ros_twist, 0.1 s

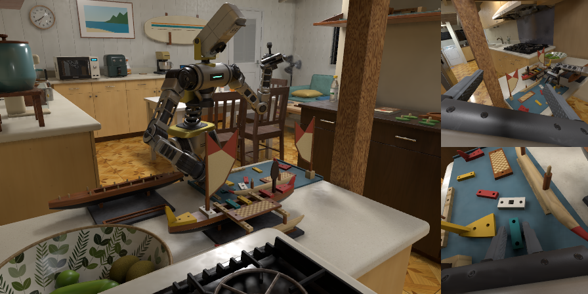R 428 -386 770, 37 70 -61, 88 -47 -1, 30. L 311 239 1211, 57 -82 -7, -77 -50 -38, 110. Base. Camera 1042 -1322 1276, -54 79 -29, 82 57 0

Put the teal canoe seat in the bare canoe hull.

right_twist: {linear: {x: -0.002, y: -0.005, z: 0.001}, angular: {x: 0.00, y: 0.00, z: 0.00}}
right_gripper: {position: 0.000}
left_twist: {linear: {x: 0.000, y: 0.000, z: 0.000}, angular: {x: 0.00, y: 0.00, z: 0.00}}
left_gripper: {position: 0.110}
cmd_vel: {linear: {x: 0.000, y: 0.000}, angular: {z: 0.00}}
